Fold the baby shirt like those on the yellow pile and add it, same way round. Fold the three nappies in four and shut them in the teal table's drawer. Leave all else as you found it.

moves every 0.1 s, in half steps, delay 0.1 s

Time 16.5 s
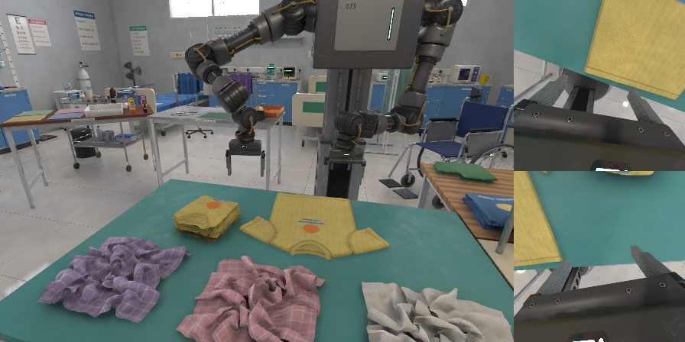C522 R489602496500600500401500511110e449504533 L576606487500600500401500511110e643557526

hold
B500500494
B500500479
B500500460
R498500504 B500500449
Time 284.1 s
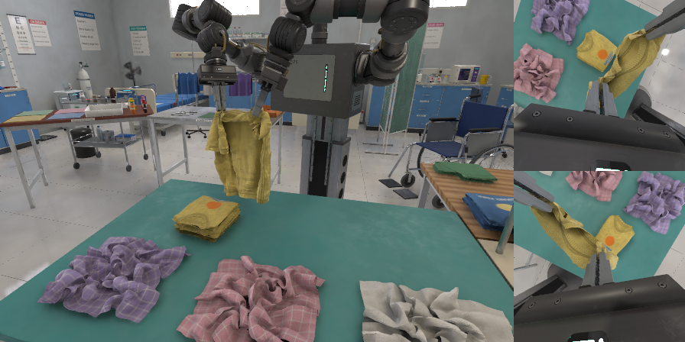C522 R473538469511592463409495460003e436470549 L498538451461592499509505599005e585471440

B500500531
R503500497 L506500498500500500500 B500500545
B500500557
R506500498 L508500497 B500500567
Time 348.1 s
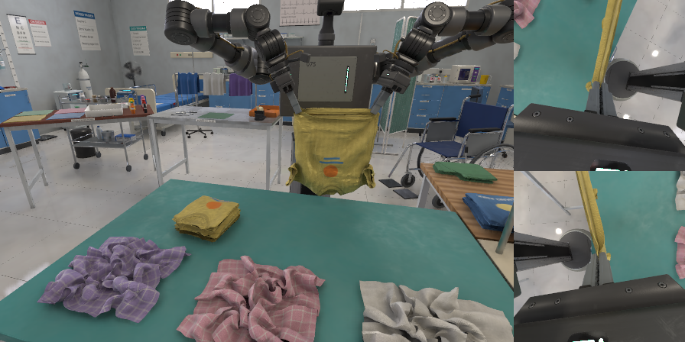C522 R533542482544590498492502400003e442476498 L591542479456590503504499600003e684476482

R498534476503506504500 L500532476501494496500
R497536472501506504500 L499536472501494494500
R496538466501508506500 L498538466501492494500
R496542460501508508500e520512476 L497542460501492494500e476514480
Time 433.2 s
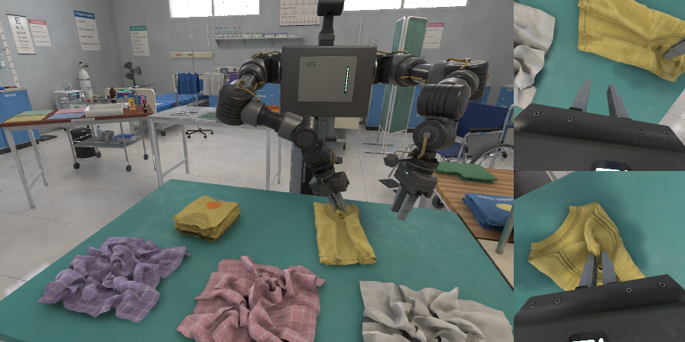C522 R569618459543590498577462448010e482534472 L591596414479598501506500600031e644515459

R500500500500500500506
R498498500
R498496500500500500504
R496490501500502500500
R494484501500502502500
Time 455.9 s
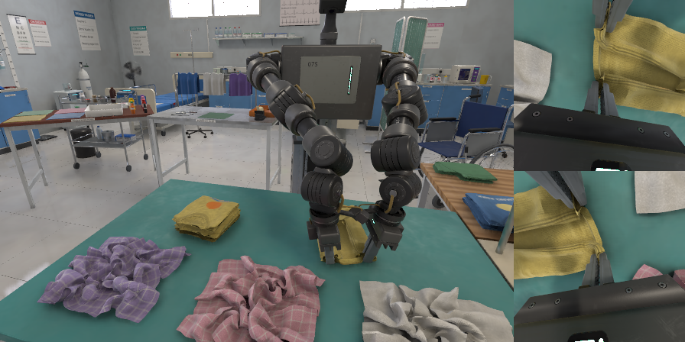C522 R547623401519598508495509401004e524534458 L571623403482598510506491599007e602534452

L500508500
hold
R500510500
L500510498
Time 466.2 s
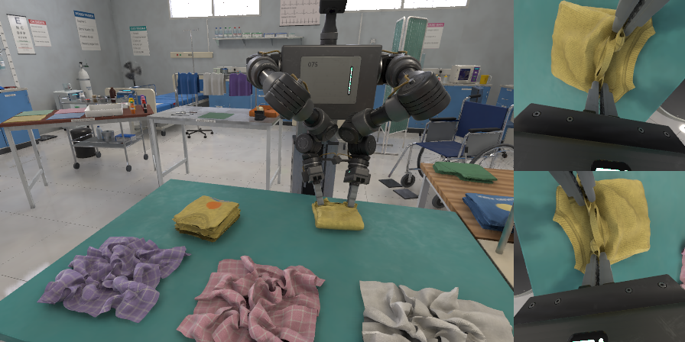C522 R555619469517586452490453412004e521526456 L578619466478586455501547588005e611525448

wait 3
R500500498
hold
L502500500500500502500
hold
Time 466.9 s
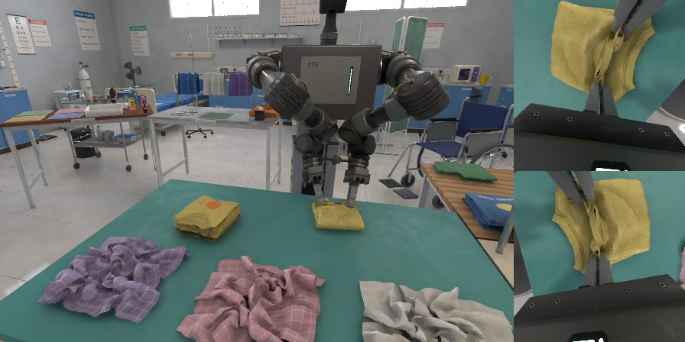C522 R555619469517586452490453412004e520526456 L578619466478586455501547588005e611525448

hold
hold
R501500504501498496500 L499500506500502502500
R502500510501498494500 L500500512501502506500
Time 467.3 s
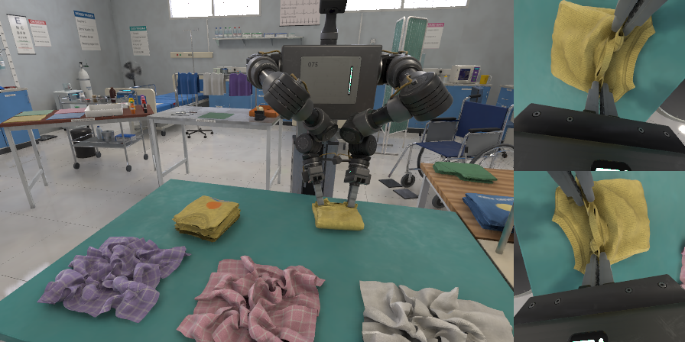C522 R555619469517586452490453412004e520526456 L579619466477586455500546589005e612525448

R500500512501498492500 L501500516503502508500
R502500514501498494510 L502500514503502508503
R502500510501498496504
R501500506502500498510 L501500506500500502508
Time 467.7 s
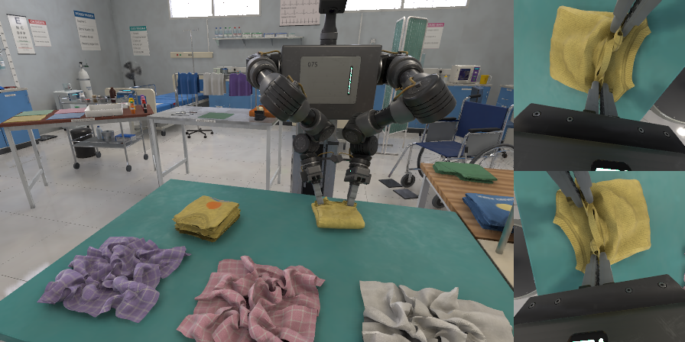C522 R555619471521586453489454412004e517527455 L579619468473586456499545589006e616527447

hold
R498498502500500500508 L499498504500500500507
R499496506502500500500 L501494506504500499500
R502492510506498501505 L504492510508502497505
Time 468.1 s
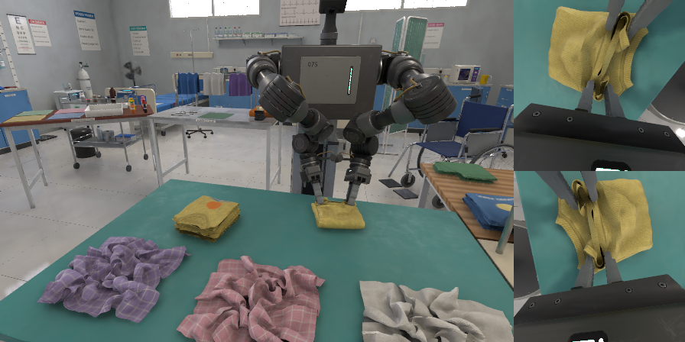C522 R555619471522586454488455411021e517527455 L579619469472586457499545589021e616527447

R500490512512500502500 L504488512512502496500
R496486513517498503504 L504488513513502496504
R496486511519498503500 L502486514517500495500
R495484509521498503504 L504486512521502494504
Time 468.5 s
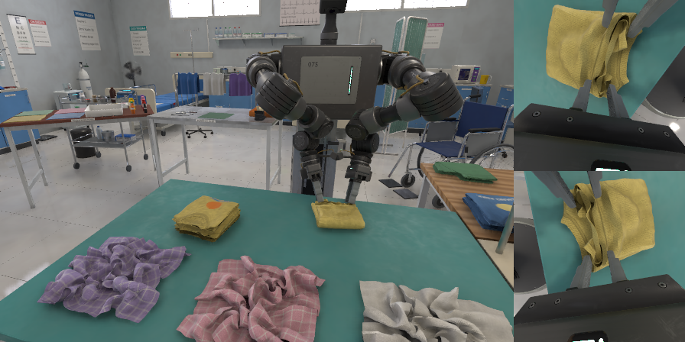C522 R555617473521589459489461409030e513525454 L579617471474589462501539592030e620525446

R497486507525498502500 L502484510526502496500
R497484505529498501503 L503482508528502495503
R499484504529498501500 L501484506528502495500
R497484505526498500500 L501484504526504496500
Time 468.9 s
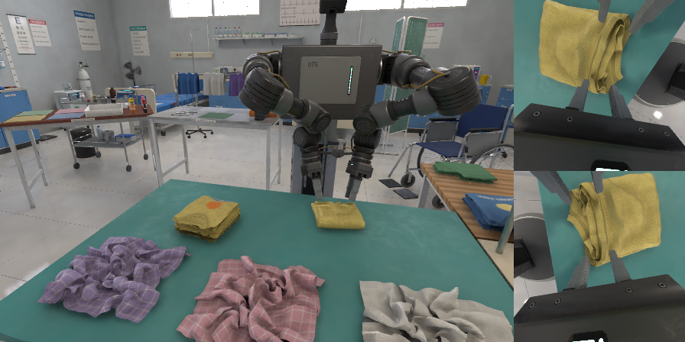C522 R554615475520594474491475404037e501522453 L580615473477594476503525597037e631521445

R497488505522498500500 L501488504522502496500
R498492502516498499500 L503490504516502497500
R500496502510498500500 L500494502510502500500
hold
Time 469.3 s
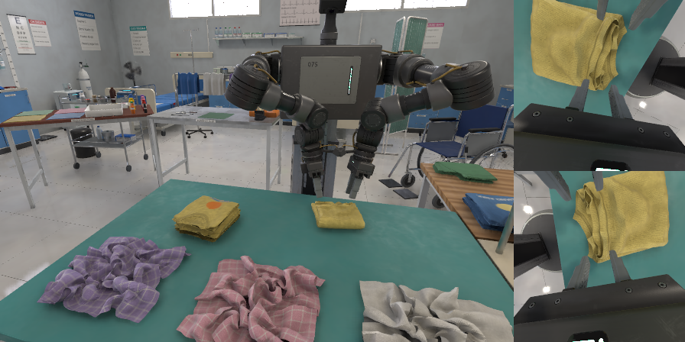C522 R554612475520597488493489401037e492519454 L580612474479597490505511599037e638518445

R500500500 L500500500502500500500
hold
hold
hold
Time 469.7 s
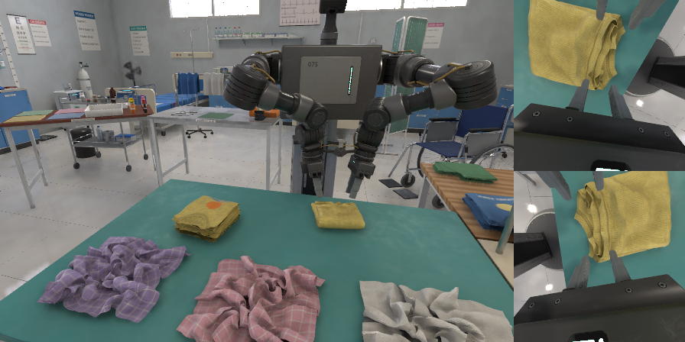C522 R554612476520597490493491401037e491519454 L580612474479597493505509599037e639517445

R500502500496500501512 L500502500496500501512
R500506500494500501521 L502506502494500501521
R500510502492500499500 L502510502492498501500
R500512500492502499500 L502512502492498501500
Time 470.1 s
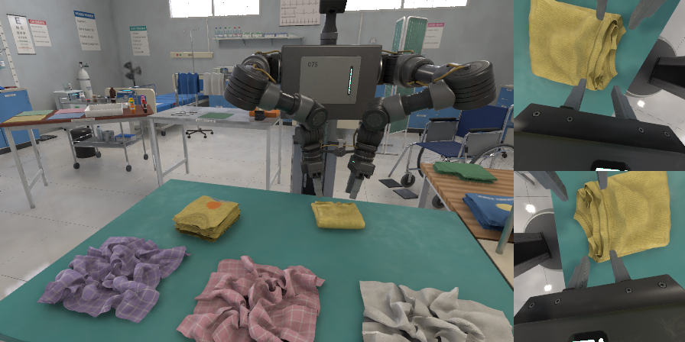C522 R554612475520597488493490401041e492520454 L580612474479597491505510599054e639518445

R500516500 L500516502
R498520500 L500520502e494512501
R498524502 L500524502e498514500
R498524500 L500524500e501520504
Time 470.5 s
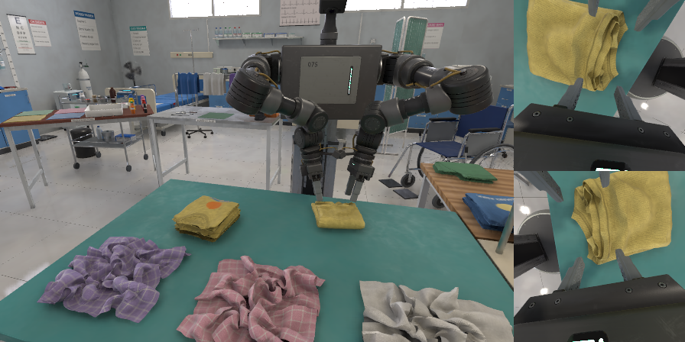C522 R554615476520597485492486401058e493523454 L581615474478597487504514599058e638521445

R500522500 L498522502
R500516500 L500516500
R502510502 L500510500
L500504500
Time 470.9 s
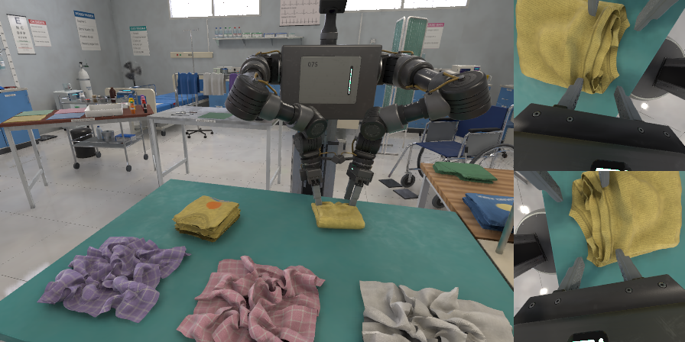C522 R553619476520597485492486401058e493527455 L581619474478597487505514599058e638524446

hold
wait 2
R500500500 L500500500
R500502500 L500502500
R500504500 L500504500
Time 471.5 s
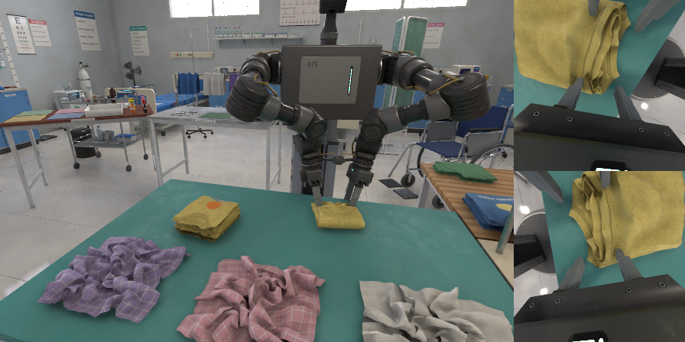C522 R554620476520597485492486401058e493527455 L581620474478597487504514599058e638525446

R500506500 L498506500
R502506500 L498506498
R502506500 L498506498
R502504500 L500506498
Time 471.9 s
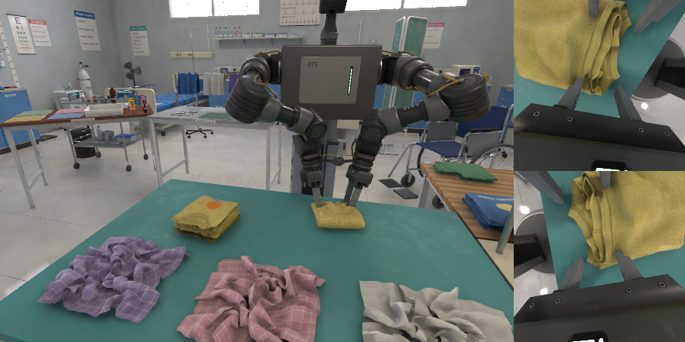C522 R554621476520597485492486401058e493528455 L580621474478597487504514599058e638526446

R500504498 L500506500
R500506498500500500496 L500506500500500500496
R500506500 L498506500
R502506500 L498506498
